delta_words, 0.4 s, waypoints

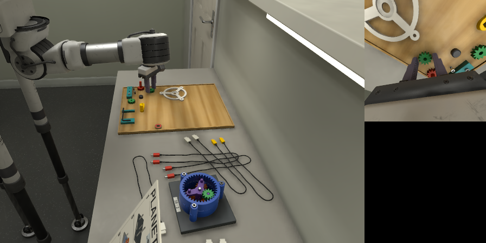R -136 613 1108, 0 100 0, -52 1 -85, 36. Base. Camera 641, 1 59 81, 100 -2 0

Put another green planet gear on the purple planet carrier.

R up 9 close 10 B500500500
